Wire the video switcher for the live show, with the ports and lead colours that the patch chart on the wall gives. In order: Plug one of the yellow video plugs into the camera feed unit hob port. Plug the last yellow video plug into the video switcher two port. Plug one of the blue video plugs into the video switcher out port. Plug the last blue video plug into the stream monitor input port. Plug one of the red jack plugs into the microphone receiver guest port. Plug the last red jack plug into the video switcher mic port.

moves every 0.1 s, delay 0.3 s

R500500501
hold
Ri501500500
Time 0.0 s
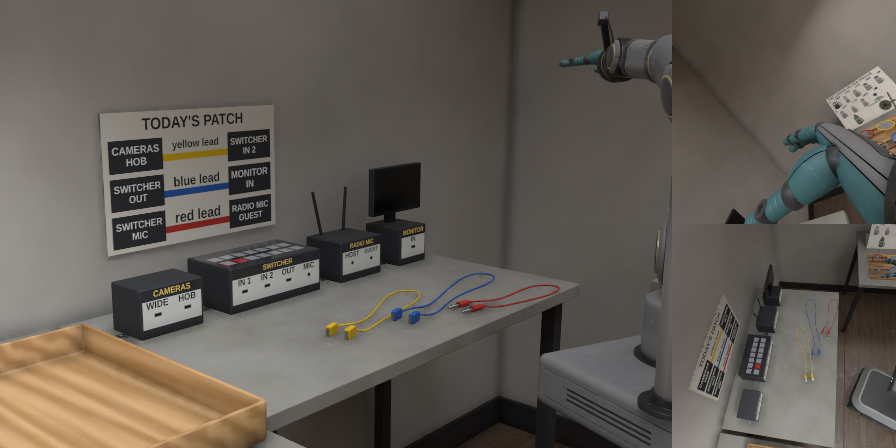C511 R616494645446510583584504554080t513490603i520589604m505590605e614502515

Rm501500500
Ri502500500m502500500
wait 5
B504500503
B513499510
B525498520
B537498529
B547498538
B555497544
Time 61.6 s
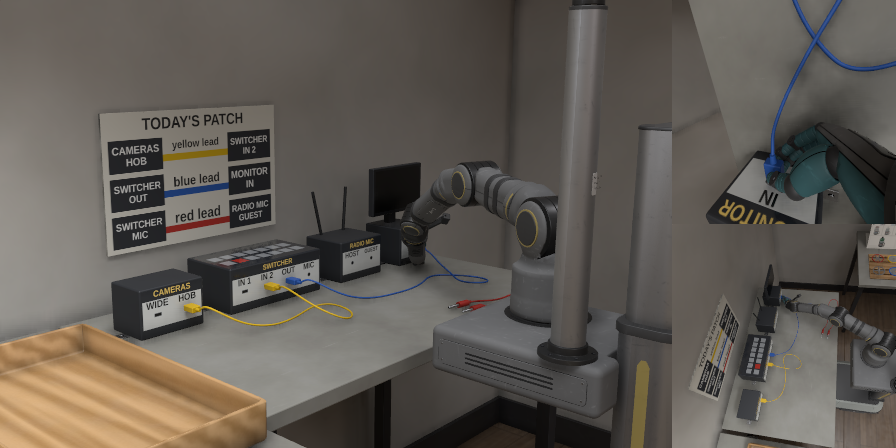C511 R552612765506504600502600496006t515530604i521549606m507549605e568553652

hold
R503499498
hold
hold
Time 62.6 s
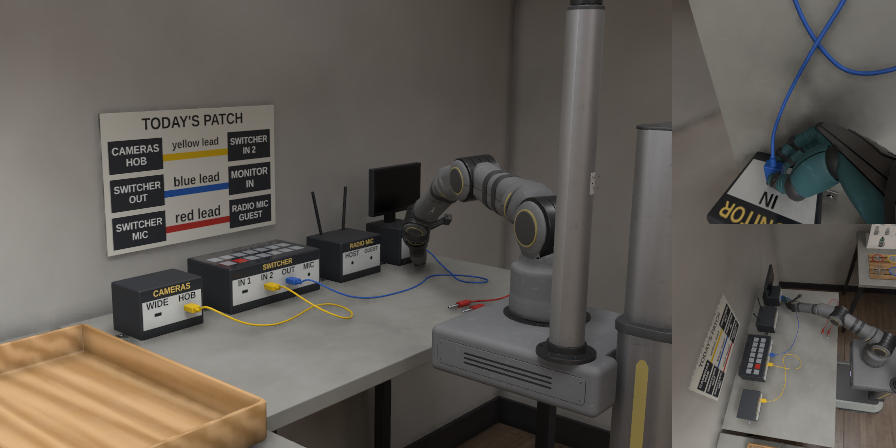C511 R552612765505503600501600497007t513529604i521549606m507549606e567550652

Rt501498500i500502500m501502500
Rt501495500i500505500m500506500
Rt500496500m499505499
Rm498503499
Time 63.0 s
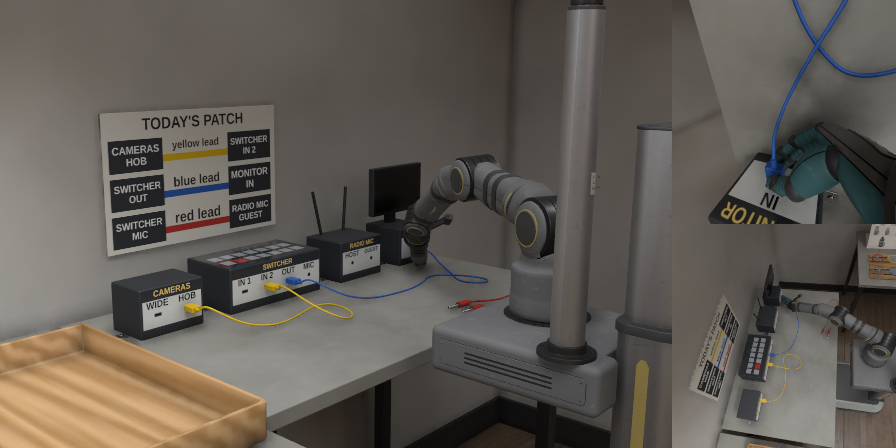C511 R553612765505503600501600497012t513527604i521552606m508552606e567550652

Ri499501499
Rm499499500
R499500499
hold
hold
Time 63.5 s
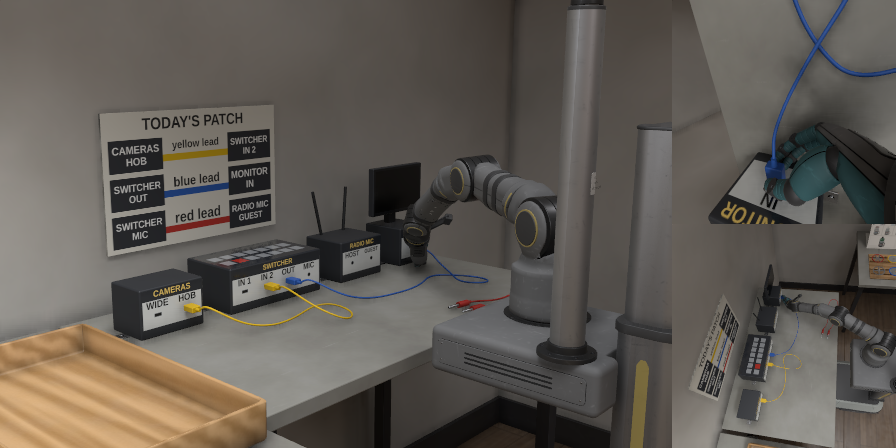C511 R553612765505503600501600497019t513524604i520555605m506556605e567550652

hold
hold
R499499491
R499498481
R499496472500499499500
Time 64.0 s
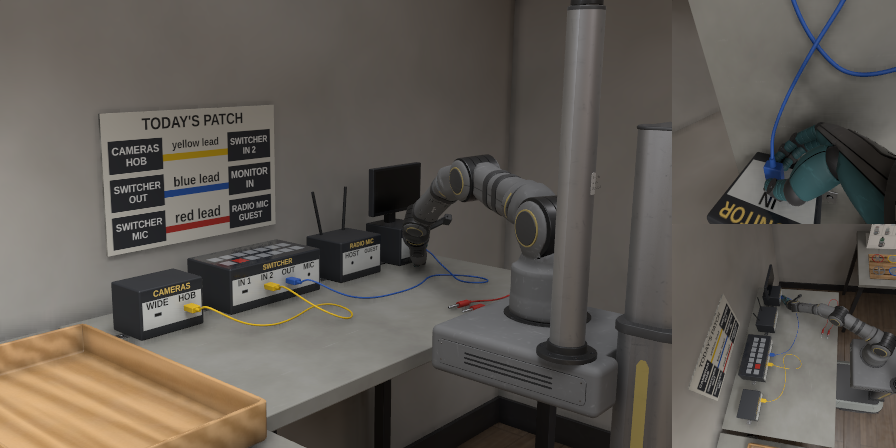C511 R553612764505503600501600497019t513523604i520556605m506555605e567550651

R501493467499497498500
R504489463497491495500
R507486460494485492500
R510483459492479489500
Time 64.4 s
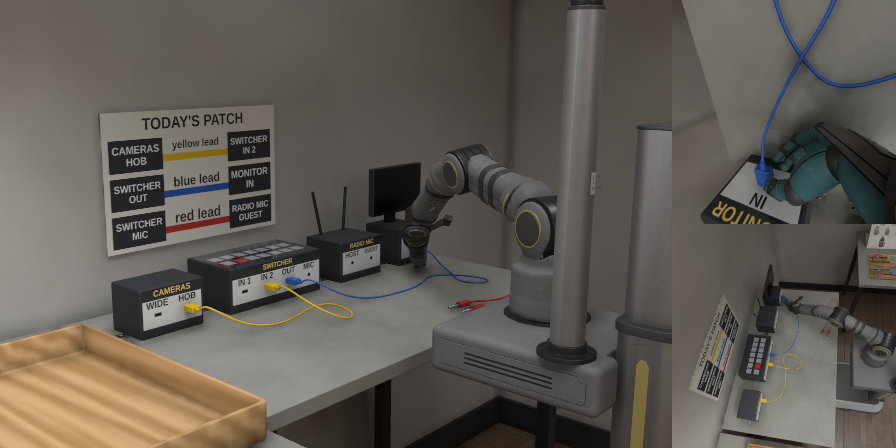C511 R552612759504503600502600497019t513523604i520556605m506555605e563545649

R512482461490476488500e522452482
R512484465491475488500e532455488
R511486472493477489500e530464490
R507490481496483493500
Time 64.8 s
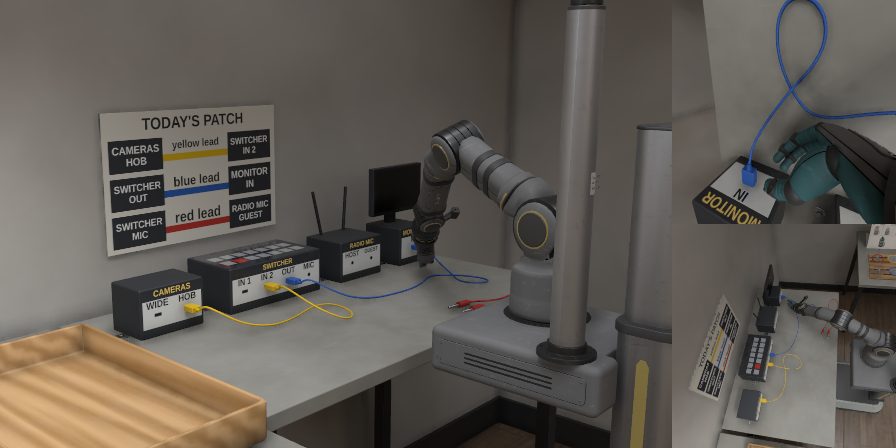C511 R553608747488509599512599493019t513523604i520556605m506555605e556533640

hold
hold
hold
hold
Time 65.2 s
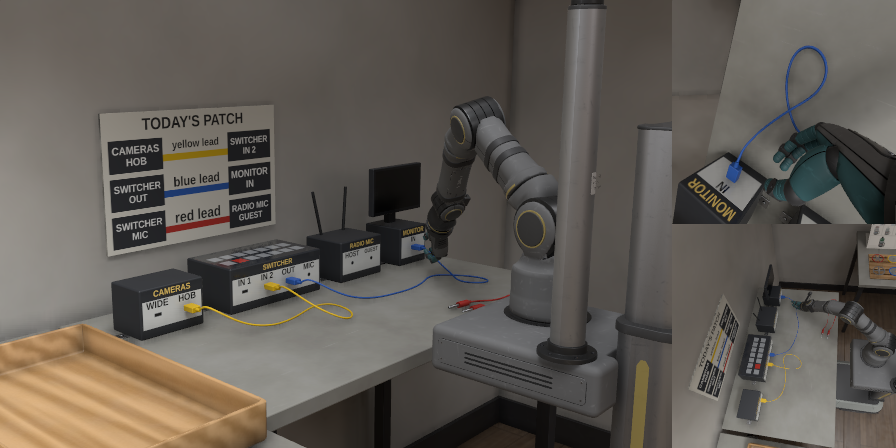C511 R555604738468518593524597489019t513523604i520556605m506555605e564522636

R500500500
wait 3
Rt500496501i500505502m499497498
Rt500486502i498516503m499487488
Rt500475501i496526501m499481472
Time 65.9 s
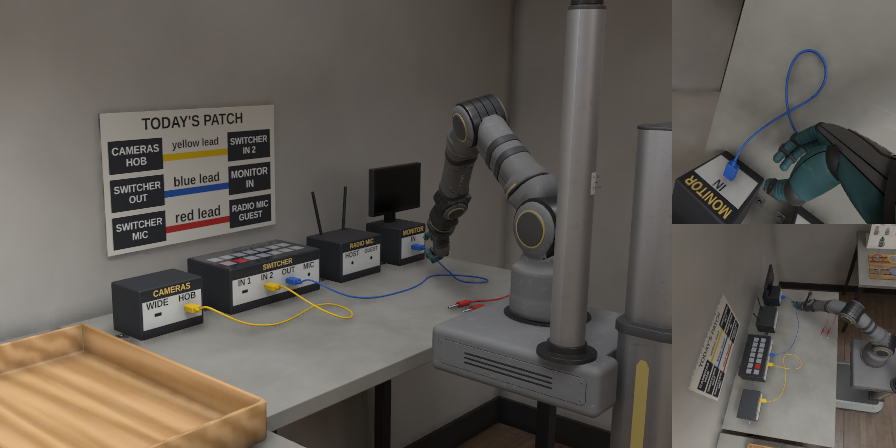C511 R556604738466519592525596490019t513523604i520556605m506555605e565520636

Rt500471498i496527497m500485463
Rt500478497i495518496m500494473
Ri496508497m501499487
Rm501500496
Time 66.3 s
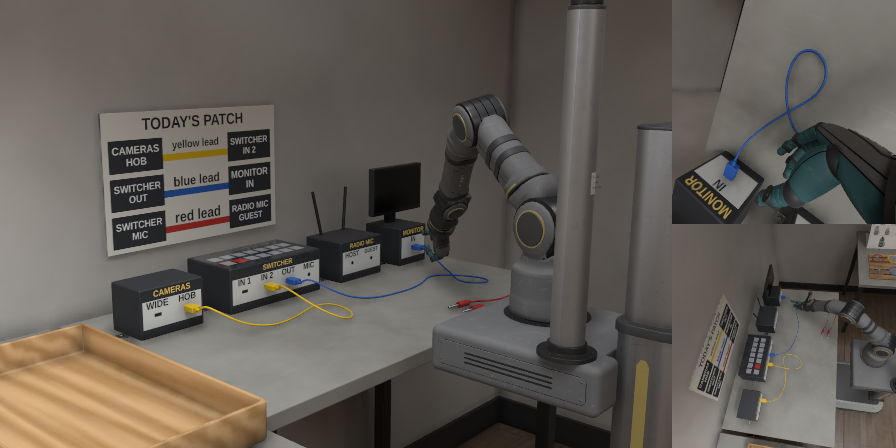C511 R556604738466519592525596490038t513506606i518576608m504538585e565520636

Rm500501496
R501499499500499499500t500506501i499498500m500501497
R504496493499492496500t500512501i500492500
R509492485499484493500t500514501i500489500
R514488478500475489500t500513500
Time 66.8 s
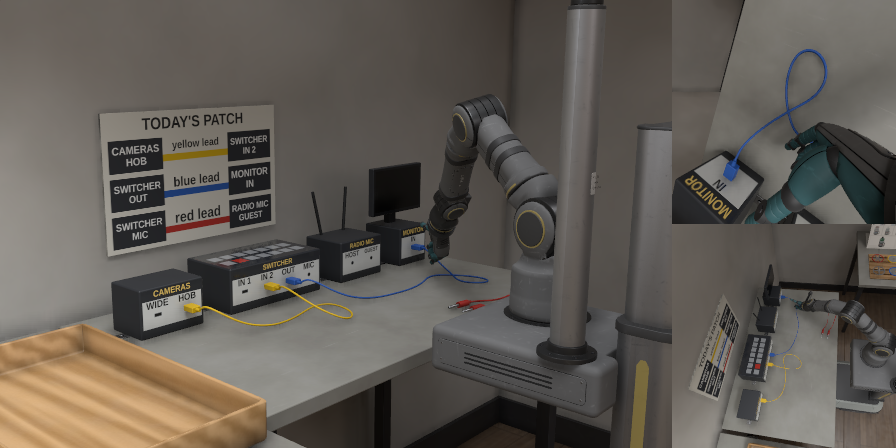C511 R556604738466519592525596490059t512489603i513586605m505536564e565520636

R517486474501469488500t500512500i500491500
R518486472503466487500t500513500i500488500
R519486473505465487500t500512500i500488500
R519488473507465488500t500510500i500489500
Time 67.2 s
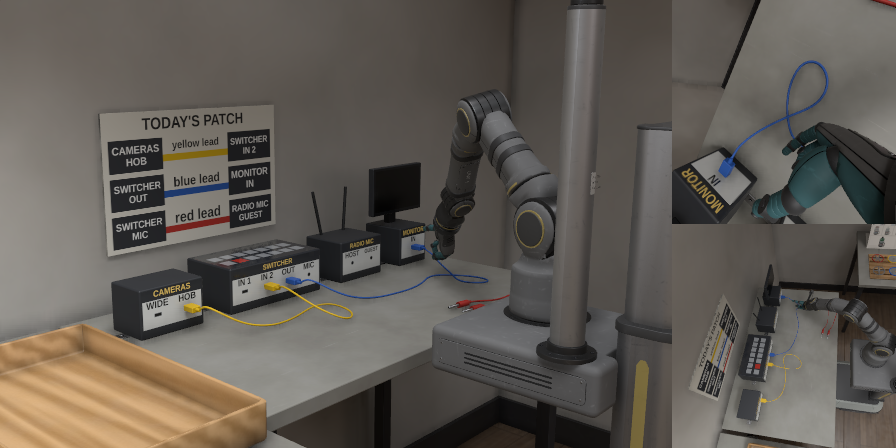C511 R557602734456522587532594493039t513503605i513575605m505536562e568517634

R519489474509464488500t500503499i500496499
R519490474510464489500t500498500i500498500
R519491475512464489500t500502500i500498500
R518492476514464490500t501507499i501491499m500500499
